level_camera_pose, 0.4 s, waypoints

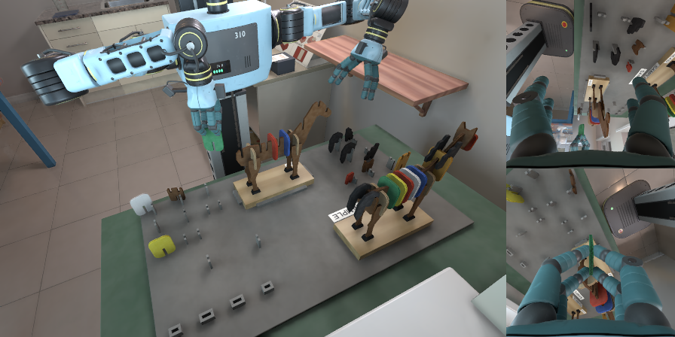R -137 378 561, 0 100 1, 8 -1 100, 0, tips 19 -6 130, 19 8 130, -19 8 130, -19 -7 130. L 275 383 756, -36 91 -22, 53 0 -85, 112, tips 19 66 131, 19 -66 131, -19 -66 131, -19 66 131. Base. Camera 1419, -5 68 73, 100 7 0
R466594390500600501508499600000t500500500i500500500m500500500r500500500 L569596439464591478553500415112t500500500i500500500m500500500r500500500 B500500500

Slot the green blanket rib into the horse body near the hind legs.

R481584389501600500556499583000t500528480i500458463m500460464r500540464
